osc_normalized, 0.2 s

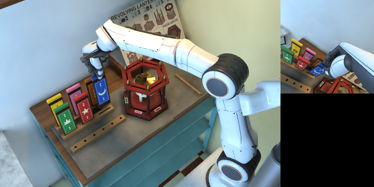R 700 149 280, -5 0 -100, 100 -3 -5, 6, tips 21 51 176, 33 79 178, 8 79 178, -14 59 82, -29 55 76. Base. Camera -92 539 1129, 52 -41 -75, -64 -77 -2

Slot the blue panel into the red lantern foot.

[-0.015, -0.096, 0.270, 0.000, -0.003, -0.097, 1.00, 0.000, 0.000, 0.000, 0.000, 0.000, 0.000, 0.000, 0.000, 0.000, 0.000, 0.000, 0.000, 0.000, 0.000, 0.000, 0.000, 0.000, 0.000]
